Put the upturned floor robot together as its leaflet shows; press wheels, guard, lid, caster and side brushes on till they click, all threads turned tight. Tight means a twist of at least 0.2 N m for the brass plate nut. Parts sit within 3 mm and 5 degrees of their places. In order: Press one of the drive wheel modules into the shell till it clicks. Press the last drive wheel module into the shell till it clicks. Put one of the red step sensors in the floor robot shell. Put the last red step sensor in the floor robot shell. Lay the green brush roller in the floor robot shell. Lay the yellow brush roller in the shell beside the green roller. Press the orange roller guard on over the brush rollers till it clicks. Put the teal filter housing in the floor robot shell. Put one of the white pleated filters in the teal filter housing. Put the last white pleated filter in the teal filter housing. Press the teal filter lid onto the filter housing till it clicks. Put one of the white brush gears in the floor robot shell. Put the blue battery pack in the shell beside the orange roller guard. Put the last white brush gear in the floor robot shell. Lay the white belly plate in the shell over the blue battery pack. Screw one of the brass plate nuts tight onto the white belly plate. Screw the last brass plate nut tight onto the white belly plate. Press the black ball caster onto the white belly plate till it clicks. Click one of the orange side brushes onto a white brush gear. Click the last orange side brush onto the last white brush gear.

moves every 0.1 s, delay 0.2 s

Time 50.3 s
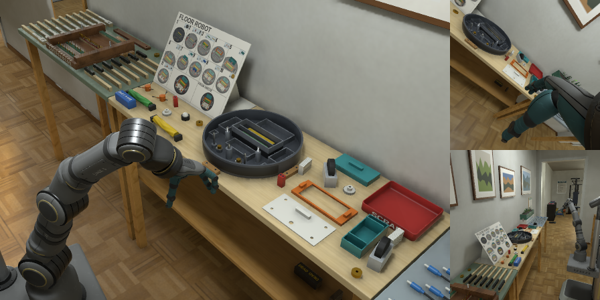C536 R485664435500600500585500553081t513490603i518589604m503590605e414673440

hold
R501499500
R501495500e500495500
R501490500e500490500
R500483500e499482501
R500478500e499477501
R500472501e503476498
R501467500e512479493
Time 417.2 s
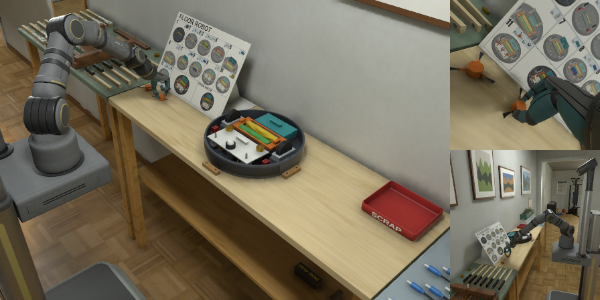C536 R442723647500600500580500560010t513523604i513554605m505537559e387631576

R514441480500499500500m500500498
R526449463
R536463449t501508498i501493498m500501499
R543479439t501506499i501494499m500501499
R546490435500499500500t501507499
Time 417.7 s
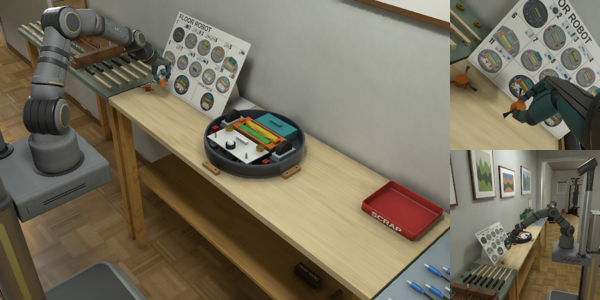C536 R446704643500600500580500561011t513522604i513555605m505537555e388621566

R547496433t501508498i501492498m500500499
R547499432t501509498i501490497
R547499431500499500500t500508498i501491497m500500499
R547500431t500506499i501493498
R548500431499499500500i501494499
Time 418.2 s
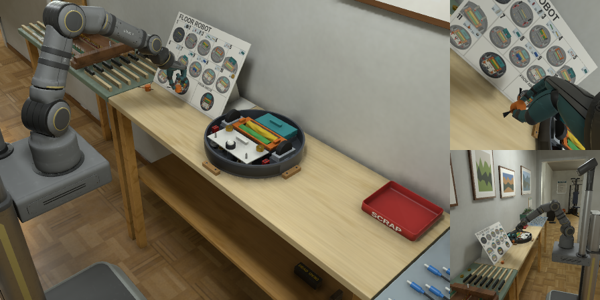C536 R463699618500600501579500561011t513523604i513555605m505538554e397613551

R548500432
R548500432499499500500m500500501
R548500431
R548500431500499501500
R548499431
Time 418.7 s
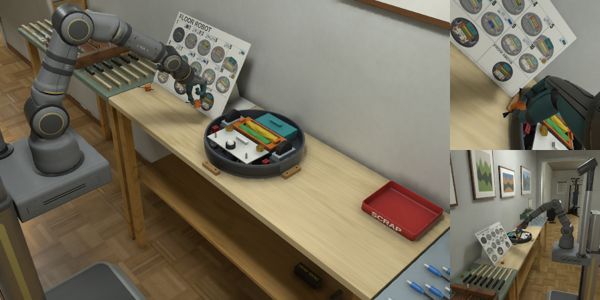C536 R481699592500600500578500562011t513523605i513555606m505538553e406611538

R548500431500499500500i500493498
R548500431t501508498i501492497
R548500431500499499500t501509498i501490497m500500499
R547500432t501511497i502489497
R545503435t501512497i502489497
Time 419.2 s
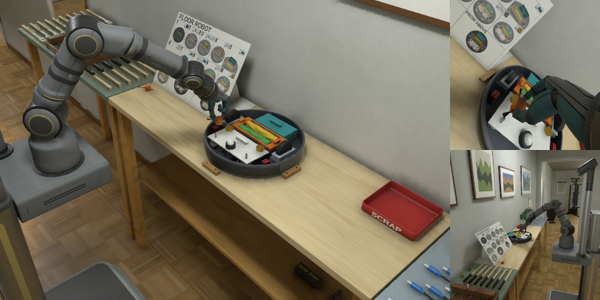C536 R500699566499600500577501563011t513523605i513554605m505538554e416615526

R541506440500499500500t501514496i502487496m500500499
R532513453
R522517468t501513496
R512517483
R505513492
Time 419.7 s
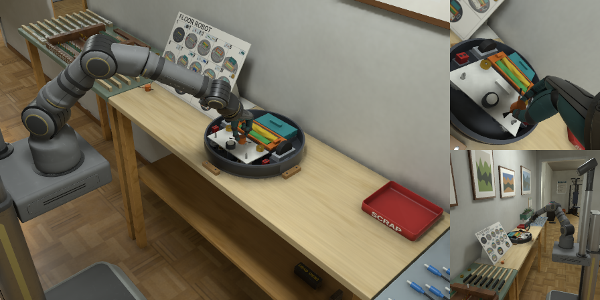C536 R517701541499600500577501564010t514523604i513554605m505538553e427624516

Rt500511497i501489497
Rt500506498i500493498
R500501500t500505499i500494499m500500501
hold
hold
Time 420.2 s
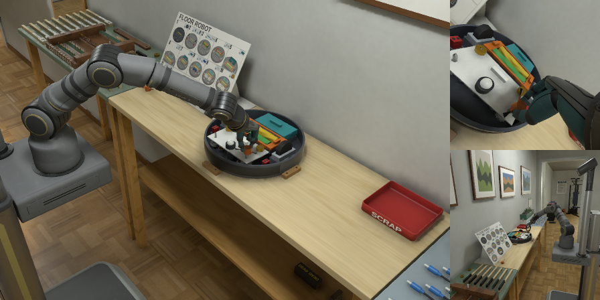C536 R520705537499600500576501564010t513523604i513554605m505538553e430628514

Ri501494498m500500501
R500500501
R499501502500498500500
R497502503500497501500
R497503502
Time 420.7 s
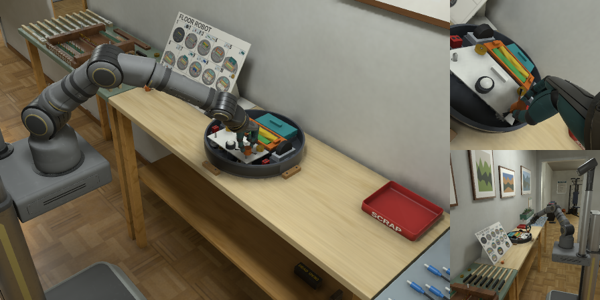C536 R520706537499600500577501564011t513522604i513554605m505537554e430628514

R498505501
R500506500
R500506500
R500506500
R500506501
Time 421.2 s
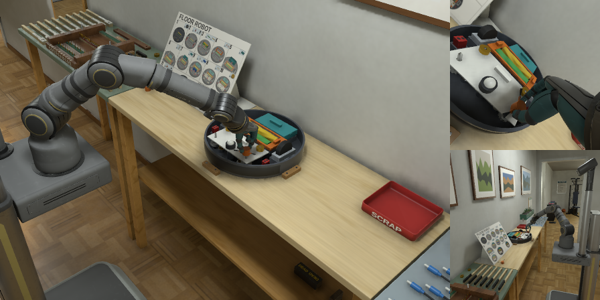C536 R519707537498600500575501566011t513522604i513554605m505537554e431629513

R500506501
R500506501
hold
hold
R500501500
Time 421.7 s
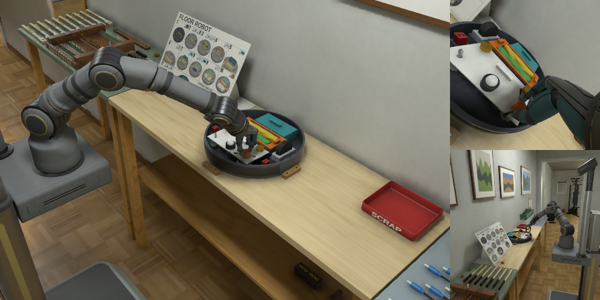C536 R519710537498600500575501566011t513522604i513554605m505537554e431630513

hold
hold
hold
hold
Rt500507498
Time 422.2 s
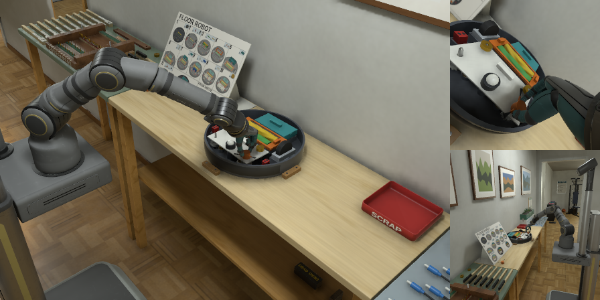C536 R519710537498600500575501566011t513522604i513554605m505537554e432630513

R500500501i501493498
Rt501508498
hold
Rm500500499
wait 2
Rt501504499i501496499
Rt500501500i501500500m500500501
R500498501t500499500i500501500
R500497500t500498500i500502500
R500493500500500499500t500498500i499502500
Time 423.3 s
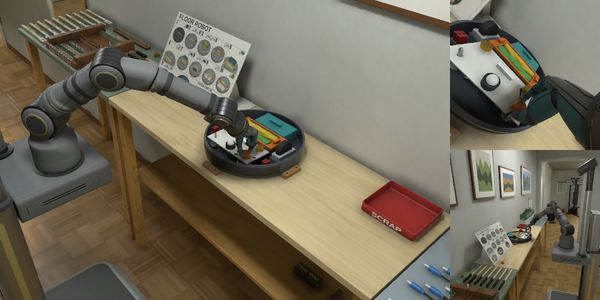C536 R519710537498600500575501566012t513522604i513555605m505537553e432630513

R499490499501500498500t500498500i500502500
R499491499t500499500i500502500m500500502
R500494499i500502500m500499504
Rm500499506
Ri500501500m500499506
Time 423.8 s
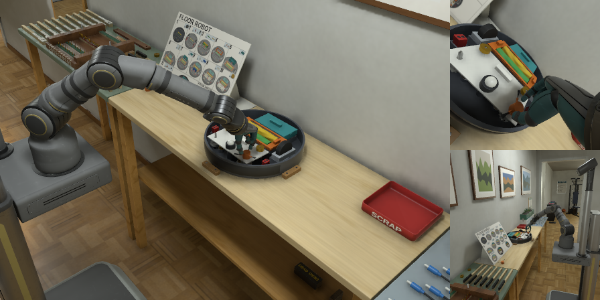C536 R519708537500600501575500566016t512520604i513558605m505537555e430629513

Rm500500502
Rm500500502
Rt500502500i500497500m500500502
Rt500505500i500495500m500500502
hold
Rt500504500i500495500
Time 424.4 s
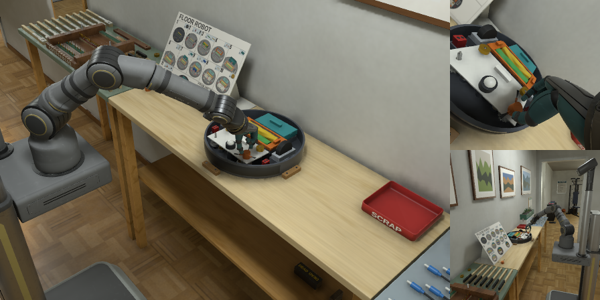C536 R519707537500600501575499566015t512520604i513558605m505536562e430629513

Rt500504500i500495500
Ri500495500
Rt500504500i500495500
Rt500504500i501495500
Rt500504500i501495500
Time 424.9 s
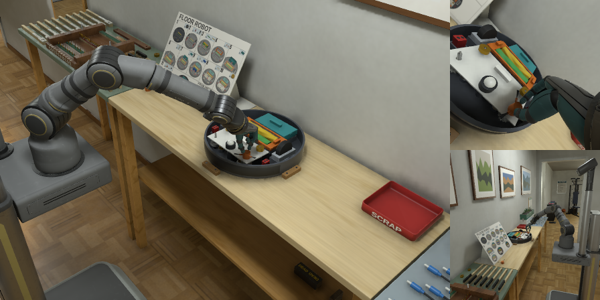C536 R519707537500600501575499566005t513526604i513551605m505536562e430629513

Rt500504500i501495500
Rt500504500i501495499
R500501500t500504500i500496499
R500504500t500504500
R500507500t500504500
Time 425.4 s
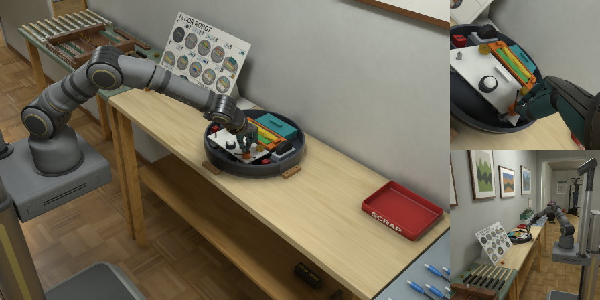C536 R519707537500600501575499566000t513532604i514544605m505536562e430629513

R500509500t500503499i500498499
R500511500t500507497i501493497m500500498
R500512501t501511496i502488496m500500497
R501512501t501512496i502488496
R501511501t501512496m500500497
